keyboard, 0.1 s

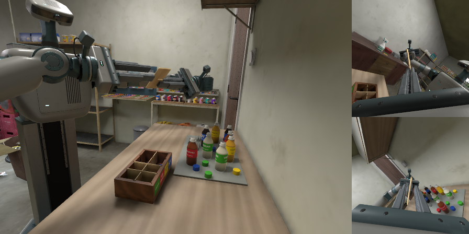R -91 -2 579, 77 3 64, 41 75 -52, 26. L -57 30 651, -76 -2 -64, -41 -75 51, 3. Base. Camera 1180, 1 24 97, 100 -4 0

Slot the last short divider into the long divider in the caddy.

L> a1 x3
